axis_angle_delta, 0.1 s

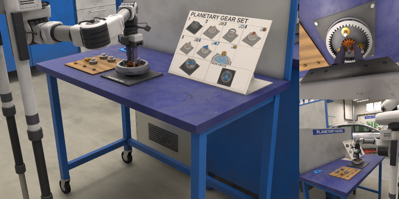R 607 -137 75, 0 -1 -100, 8 -100 1, 26. Base. Camera -322 -1540 549, 54 75 -37, 80 -60 -4

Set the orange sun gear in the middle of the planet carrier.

position: 0.0 0.0 -0.3; rotation: 0.21 -0.97 -0.09 0.1; gripper: 1.4
base: 0.0 0.0 0.0
